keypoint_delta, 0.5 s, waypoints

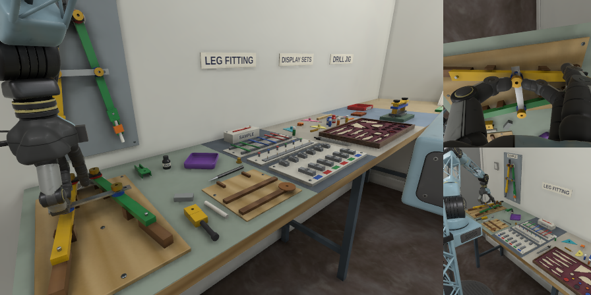R -322 241 396, -2 100 3, -46 -3 89, 16, tips 0 -21 157, 30 95 176, 0 18 160, -30 95 176. Camera 297, -1 33 95, 100 4 0

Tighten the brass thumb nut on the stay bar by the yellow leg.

R499502499489499512518500491t500507496i500500500m500488493r500500500
